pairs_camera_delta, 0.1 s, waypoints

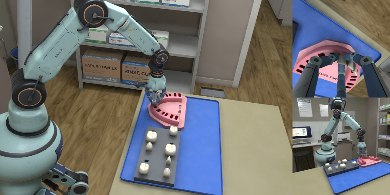R 39 16 1404, -5 78 63, 13 -62 77, 14, tips 0 -14 146, 14 8 146, -12 7 146. Base. Camera 905, 5 -81 -59

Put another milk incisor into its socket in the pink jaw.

position x=+0 y=-5 z=-4 rotation rx=-0.1 ry=+0.0 rz=+0.0 grip=+7 thumb thumb_x=+0 thumb_y=-5 thumb_z=-1 index index_x=+4 index_y=+2 index_z=-1 middle middle_x=-4 middle_y=+2 middle_z=-1 | base forward=+0 left=+0 turn_left=+0.0
